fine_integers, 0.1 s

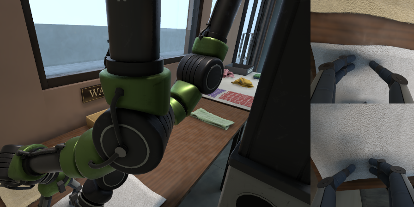R 170 271 20, 1 1 -100, -3 -100 -1, 31, tips 0 -24 145, 12 23 146, -12 23 147. L 335 265 20, 1 -1 -100, -3 -100 1, 32, tips 0 25 145, 12 -24 147, -12 -24 147. Base. Camera -102 370 546, 58 -71 -41, -76 -64 4
17004,27059,2048,-31360,475,-106,3050,0,-2439,14535,1151,2310,14643,-1152,2332,14657,33510,26547,2038,31314,-503,107,3167,0,2494,14512,1152,-2353,14650,-1151,-2413,14655,0,0,0

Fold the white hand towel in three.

17041,27056,1856,-31359,471,-113,3072,0,-2461,14540,1152,2341,14652,-1152,2347,14645,33459,26548,1805,31317,-504,106,3149,0,2526,14492,1152,-2403,14630,-1151,-2293,14643,0,5,0
